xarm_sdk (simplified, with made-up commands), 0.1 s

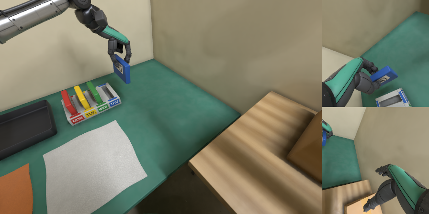R 356 -237 1312, 0 0 -100, 100 0 0, 96, tips 15 -12 123, 21 106 124, 4 106 125, -13 107 122, -28 104 102. L 616 218 1030, -6 14 -99, -73 67 13, 16, tips 14 -30 124, 25 -61 126, 6 -62 125, -10 -42 56, -22 -41 51. Base. Head 6 38. Camera 147 9 1281, 69 8 -72, 10 -100 -1
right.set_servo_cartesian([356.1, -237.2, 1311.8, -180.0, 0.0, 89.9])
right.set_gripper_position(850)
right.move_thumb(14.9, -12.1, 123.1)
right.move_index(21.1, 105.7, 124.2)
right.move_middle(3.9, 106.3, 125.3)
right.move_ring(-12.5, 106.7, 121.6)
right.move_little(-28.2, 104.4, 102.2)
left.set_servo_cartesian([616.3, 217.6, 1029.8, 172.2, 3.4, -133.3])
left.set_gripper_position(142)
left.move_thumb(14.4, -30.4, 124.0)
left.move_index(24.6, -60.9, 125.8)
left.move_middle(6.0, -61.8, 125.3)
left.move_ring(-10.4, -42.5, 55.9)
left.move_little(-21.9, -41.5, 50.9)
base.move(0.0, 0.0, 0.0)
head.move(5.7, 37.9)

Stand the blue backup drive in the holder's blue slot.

right.set_servo_cartesian([355.9, -237.7, 1311.8, -180.0, -0.1, 89.9])
left.set_servo_cartesian([613.6, 266.7, 1031.6, 168.5, 5.2, -136.5])
left.set_gripper_position(9)
left.move_thumb(16.1, -47.4, 119.1)
left.move_index(22.8, -51.1, 122.5)
left.move_middle(5.5, -54.4, 122.2)
left.move_ring(-10.7, -42.7, 55.6)
left.move_little(-21.5, -41.4, 50.8)
base.move(-0.1, -0.1, 0.0)
head.move(5.6, 37.7)
